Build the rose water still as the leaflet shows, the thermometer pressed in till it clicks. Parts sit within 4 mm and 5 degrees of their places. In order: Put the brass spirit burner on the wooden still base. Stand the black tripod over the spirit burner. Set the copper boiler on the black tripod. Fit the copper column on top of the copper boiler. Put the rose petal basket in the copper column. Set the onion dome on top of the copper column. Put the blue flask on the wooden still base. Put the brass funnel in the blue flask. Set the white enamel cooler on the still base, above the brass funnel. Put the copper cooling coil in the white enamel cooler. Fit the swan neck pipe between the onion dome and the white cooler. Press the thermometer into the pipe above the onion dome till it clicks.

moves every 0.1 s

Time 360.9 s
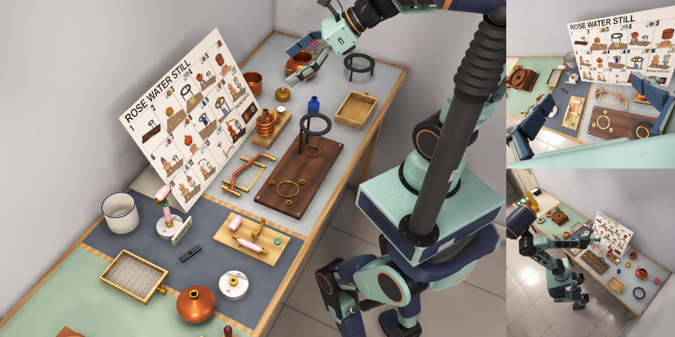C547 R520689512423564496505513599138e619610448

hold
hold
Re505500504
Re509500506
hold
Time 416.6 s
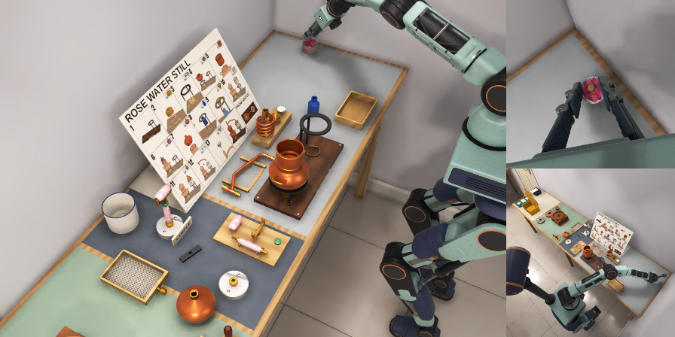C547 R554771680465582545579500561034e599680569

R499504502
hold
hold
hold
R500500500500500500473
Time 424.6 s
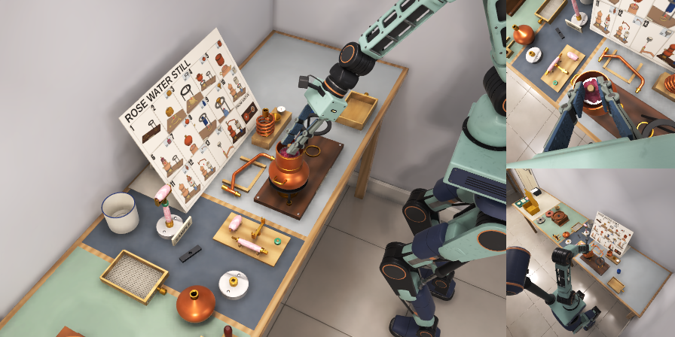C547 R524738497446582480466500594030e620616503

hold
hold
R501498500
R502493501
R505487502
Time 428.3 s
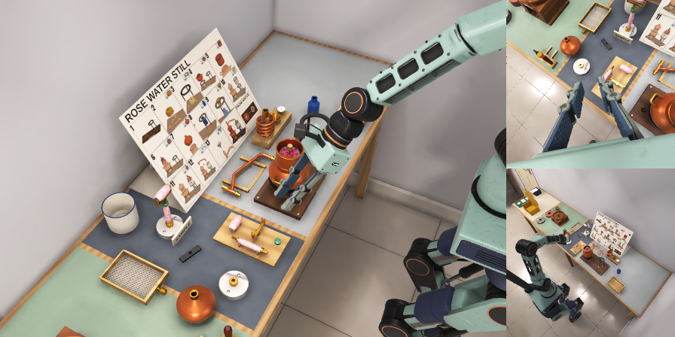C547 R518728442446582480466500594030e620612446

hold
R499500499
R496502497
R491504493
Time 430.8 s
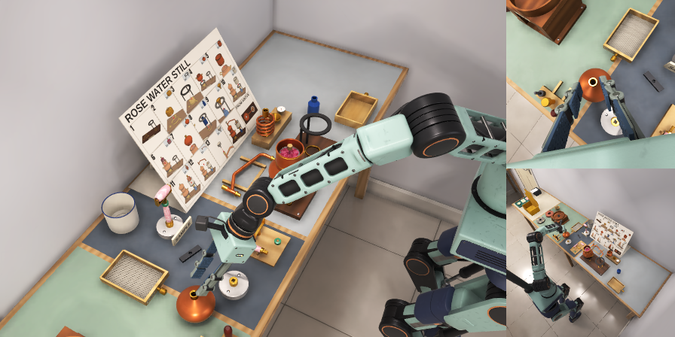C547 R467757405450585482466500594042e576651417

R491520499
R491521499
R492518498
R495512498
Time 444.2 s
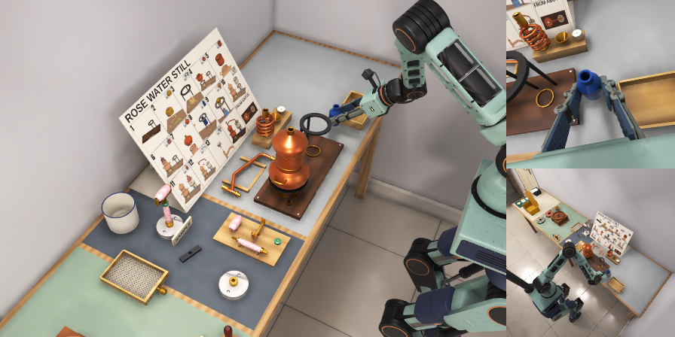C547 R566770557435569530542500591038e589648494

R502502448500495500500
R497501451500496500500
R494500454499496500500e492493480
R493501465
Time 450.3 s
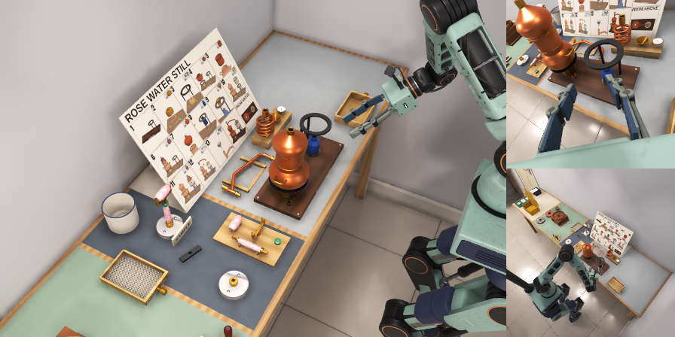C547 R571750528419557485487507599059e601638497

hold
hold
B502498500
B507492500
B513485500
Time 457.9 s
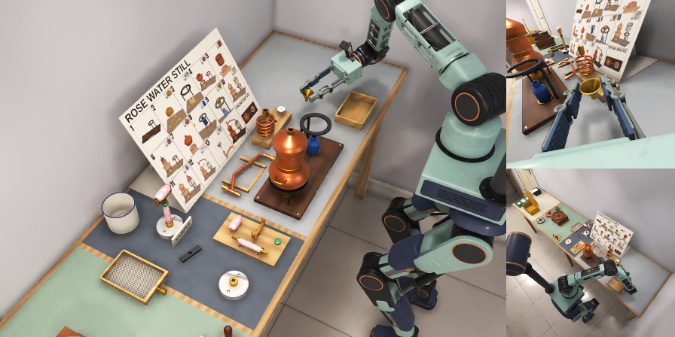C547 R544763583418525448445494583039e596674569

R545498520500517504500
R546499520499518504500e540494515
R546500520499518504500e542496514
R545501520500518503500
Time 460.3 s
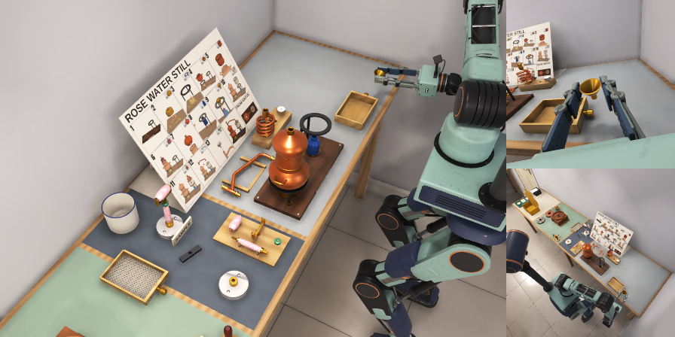C547 R607764605406506533533492594039e653675573

B499520500
B498523500
B498525500
B499527500
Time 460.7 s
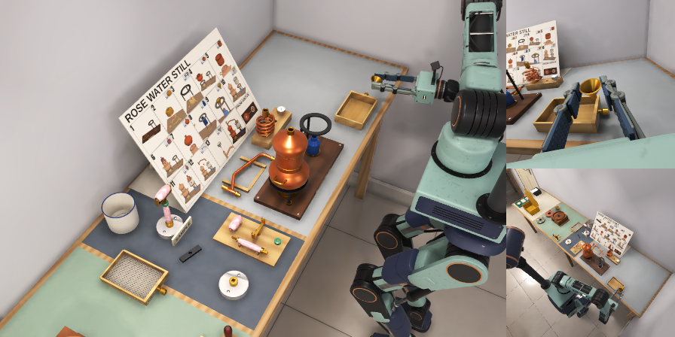C547 R603764596406506533533492594039e649675564

B499530500
B499531500
B498533500
B498535500
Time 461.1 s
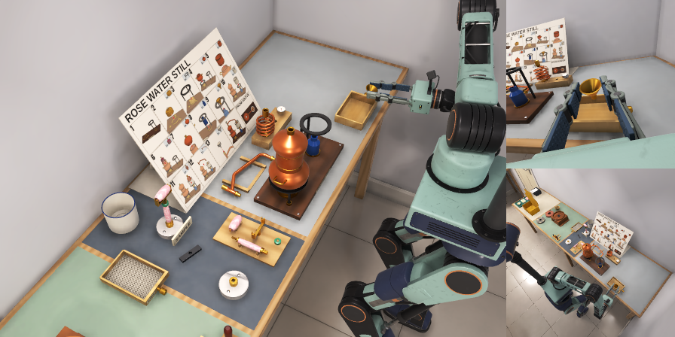C547 R598764585406506533533492594039e643675552

B498536500
B498537500
B498539500
B498539500
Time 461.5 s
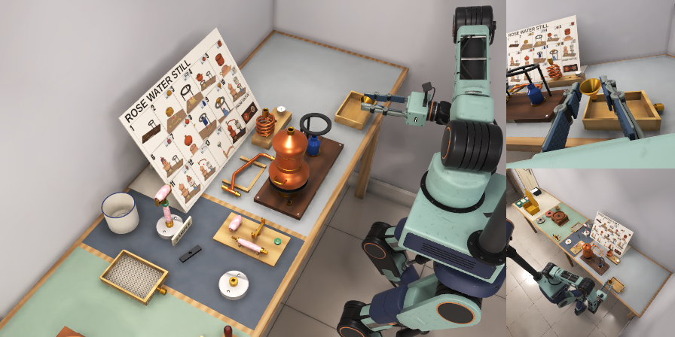C547 R590764568406506533533492594039e637675537

B498539501
B498539501
B498539500
B498540500
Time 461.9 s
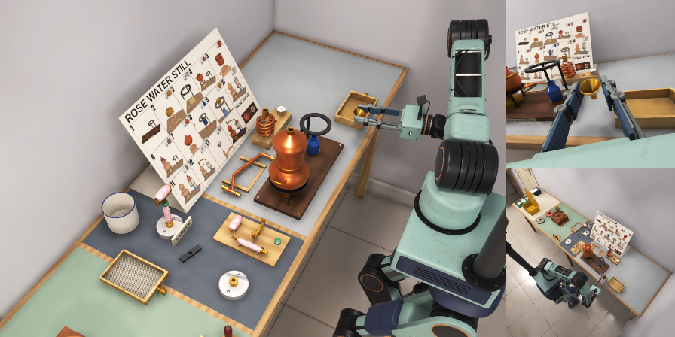C547 R583764555406506533533492594039e629675522

B498540500
B499539500
B499538500
B498536500
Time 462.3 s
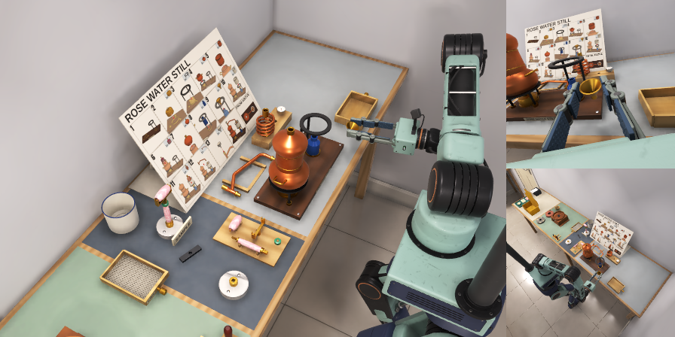C547 R575764538406506533533492594039e622675507

B498535500
B498534500
B498533500
B498530500
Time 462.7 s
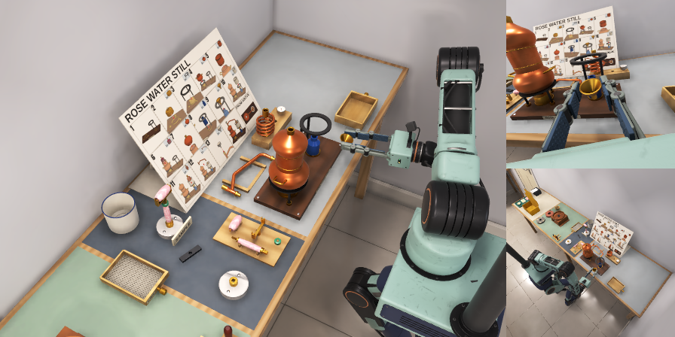C547 R570764526406506533533492594039e615675493

B499529500
B499527500
B499523500
B499520500
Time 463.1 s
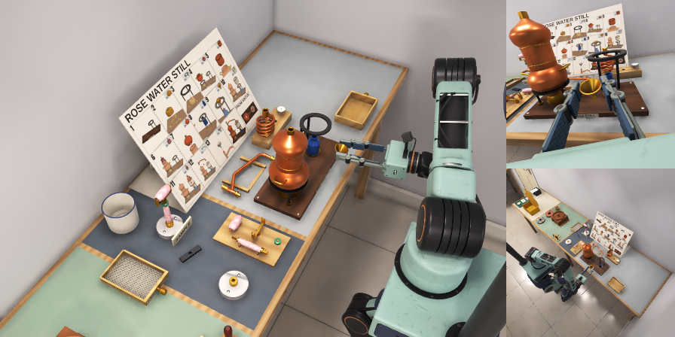C547 R564764514406506533533492594039e610675483

B499519500
B499517500
B499513500
B500510500
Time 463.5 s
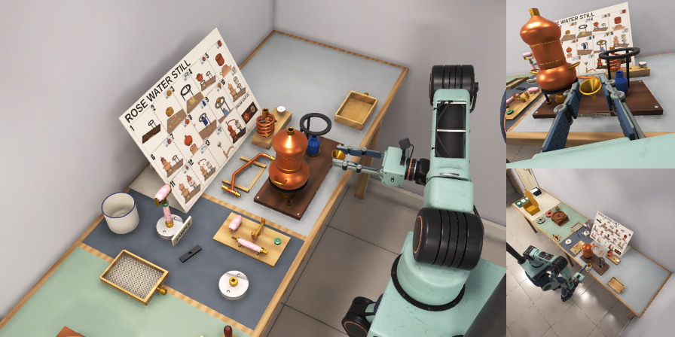C547 R561764508406506533533492594039e607675476

B500507500
B500504500
hold
hold
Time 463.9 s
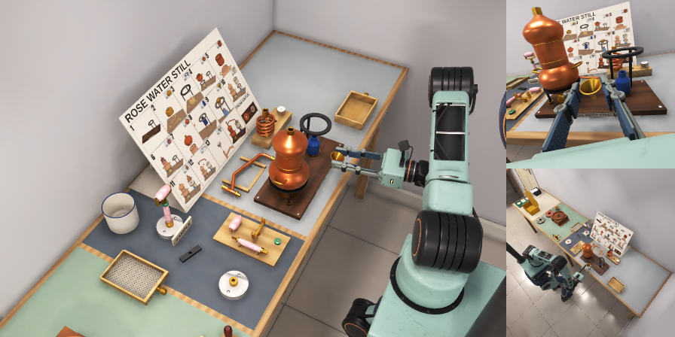C547 R561764507406506533533492594039e606675474

hold
hold
R500499502500502500500
R500499504500504501500
R499498505500507502500
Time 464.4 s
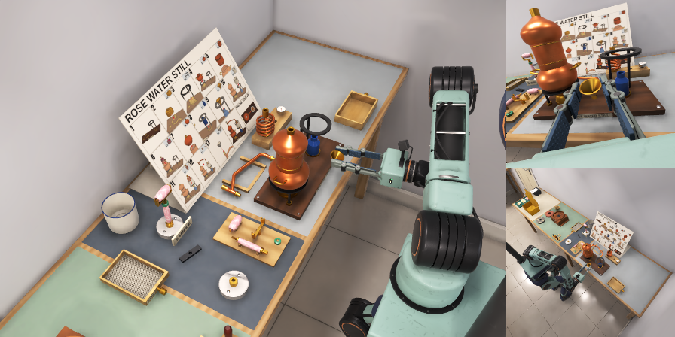C547 R561764508407506536535492593039e607675474

R499498507500510502500
R499497507500514503500
R499497507500517504500
R499498507500518504500
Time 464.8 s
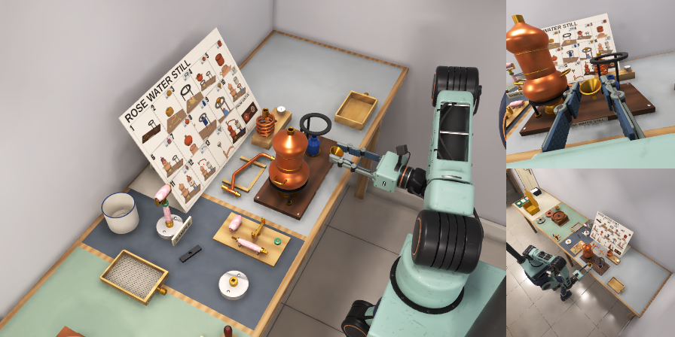C547 R560763511416502554553494584039e609674474

R500498507500517504500
R499498506500517504500
R498498507500516504500
R498499507500513503500
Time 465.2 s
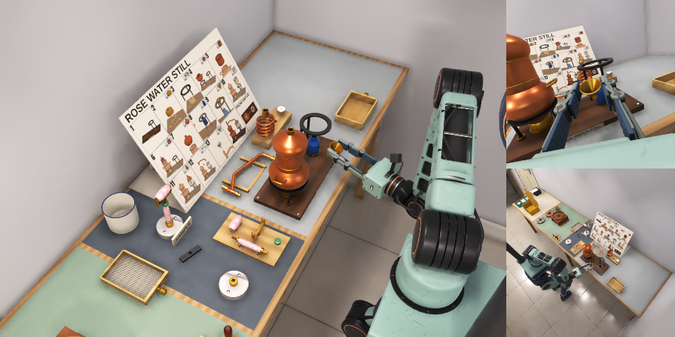C547 R560762513430498571571498570039e611677474

R497499507499510502500
R496499507
R495499507500502500500
R497500505
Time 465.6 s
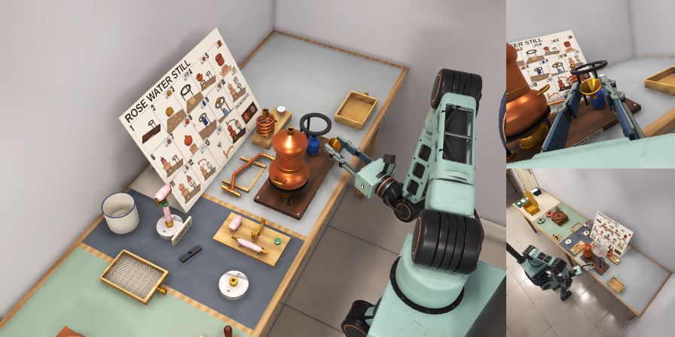C547 R558761517439497579579500561039e610678474

hold
hold
hold
R496499504
R492499509500500501500
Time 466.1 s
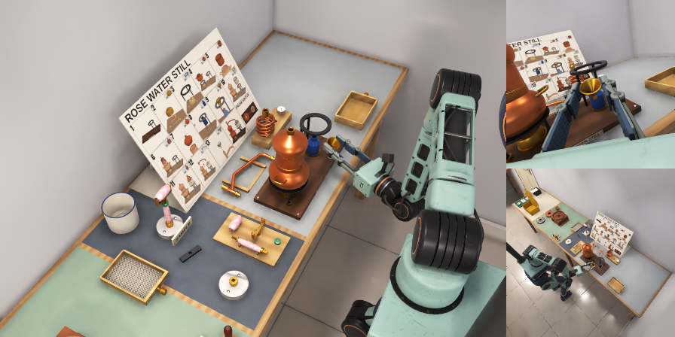C547 R557761518439497579579500561039e609677474

R489499512
R489499514
R488498515
R488499514
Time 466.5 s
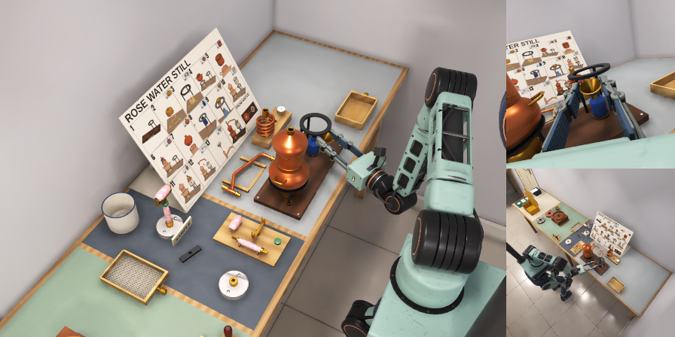C547 R553761523439496579579501561039e607677475

R490500513500501500500
R490500512
R491500511
R493500509
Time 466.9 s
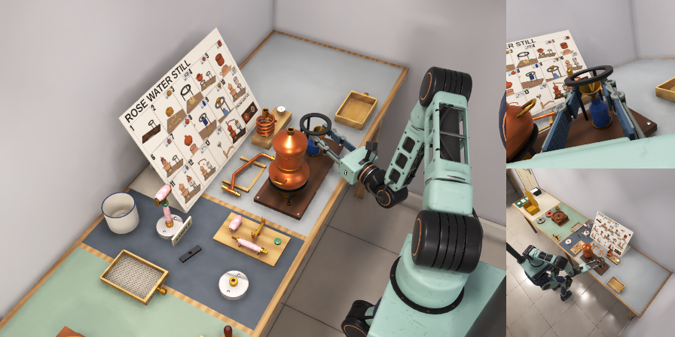C547 R548761529440496580580501561039e604677476

R496500505
hold
hold
hold
R501500500
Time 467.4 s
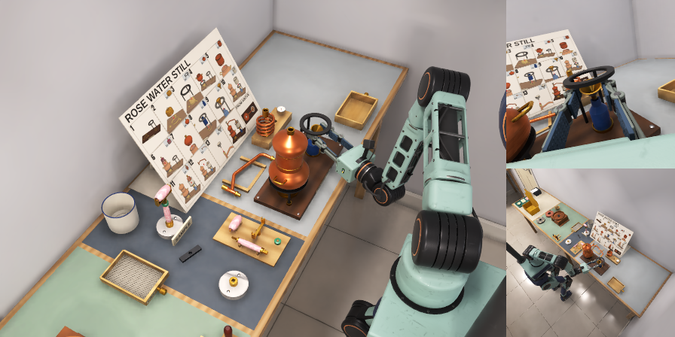C547 R547761531440496580580501560039e603677476

R501500500498499498500
R501501501497499497500
R500502501496500496500
R499502502495500496500
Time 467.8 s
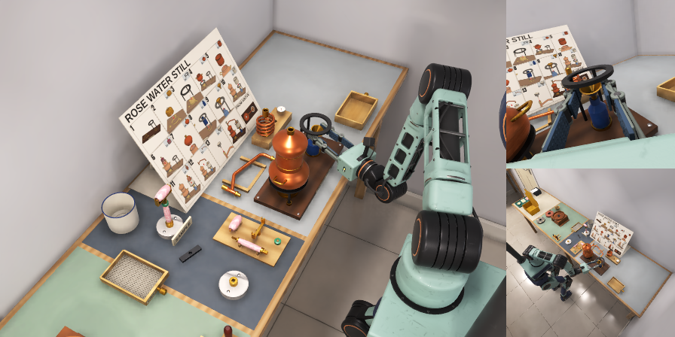C547 R547761531439500579579500561039e603674475

R498502501495500496500
R498501501495500496500
R499501502494500496500
R499501502494500496500
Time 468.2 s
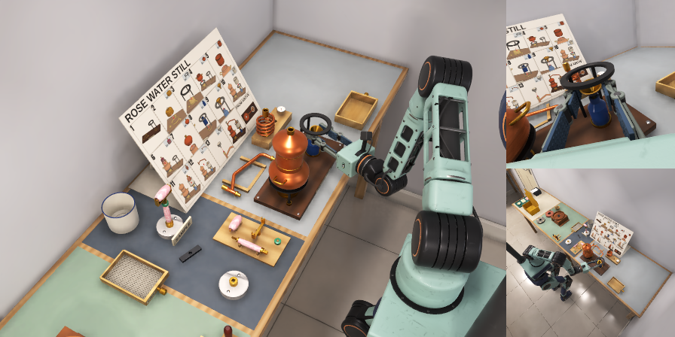C547 R546762532439510579579500561039e601667473

R499502502495500496500
R499502502495500496500
R499501502495500496500
R499501501495500496500
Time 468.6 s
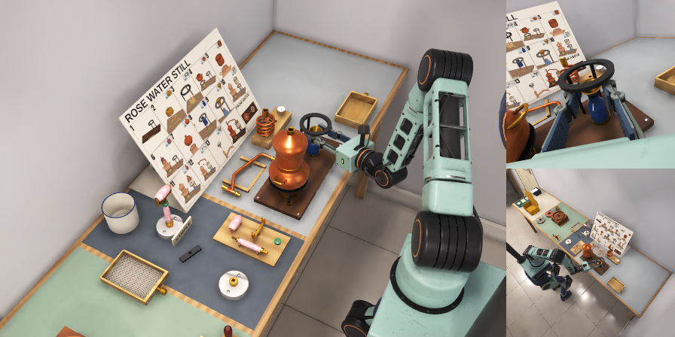C547 R546763532440521577579500561039e599662471

R499502501495500495500
R499503501495500496500
R499503501496501497500
R500502501497501498500
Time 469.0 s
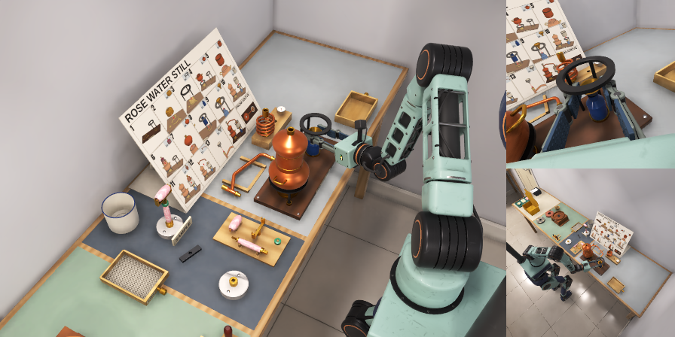C547 R546764533442529576579500561039e596657469

R500501500499500499500
R500500500
hold
hold
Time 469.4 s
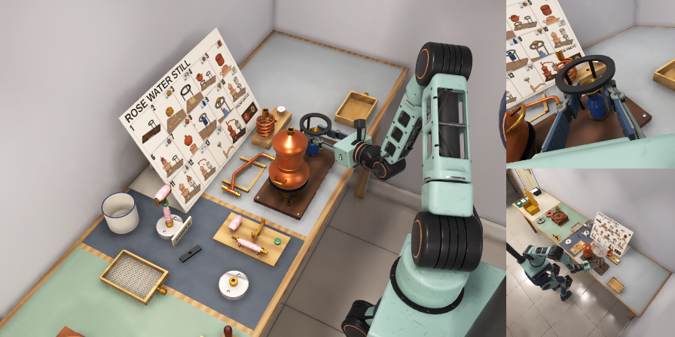C547 R546764533442531575579500561039e596656469

R500500500500500500540
R500500500500500500540
R500500500500500500540
R500500500500500500540
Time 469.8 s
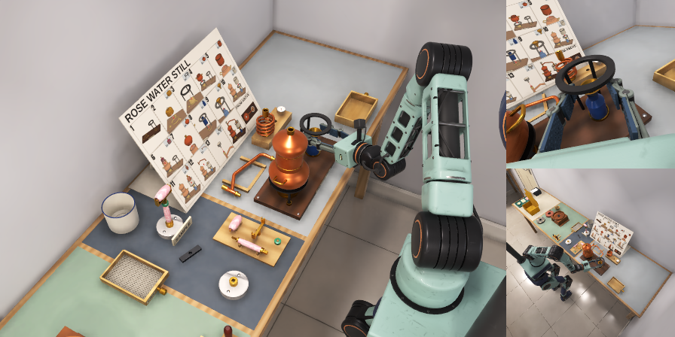C547 R546764533442531575579500561065e596656469

R500500500500500500540
R500500500500500500540
R500500500500500500529
hold
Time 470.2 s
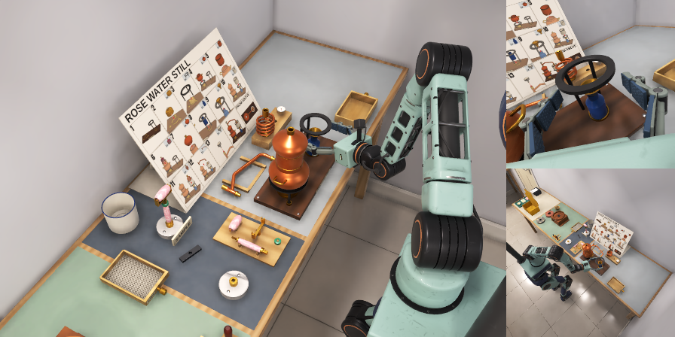C547 R546764533442531575579500561115e596656469

hold
hold
hold
R503499496
R507499491
